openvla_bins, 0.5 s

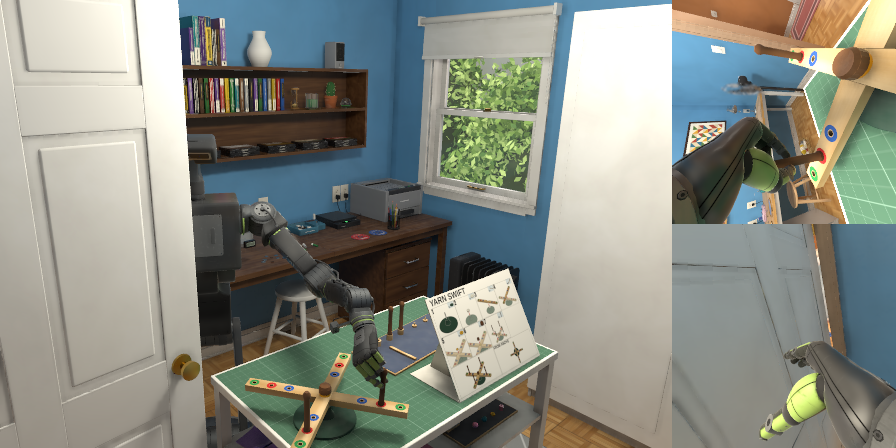R -656 -22 1335, 66 64 -39, -47 -6 -88, 96, tips 15 -12 123, 21 106 124, 4 106 125, -13 107 122, -28 104 102. L 115 398 1317, 58 81 -7, 44 -24 86, 3, tips 15 -33 124, 16 -57 125, 7 -45 63, -10 -43 56, -22 -42 51. Base. Camera 886, 1 -96 -27

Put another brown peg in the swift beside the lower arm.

128 128 128 128 128 128 255 128 128 128 128 128 128 128 128 128 128 128 128 128 128 128 119 117 130 128 128 128 27 127 140 130 126 115 131 128 128 128 128 128 128 128 128 128 128 128 128
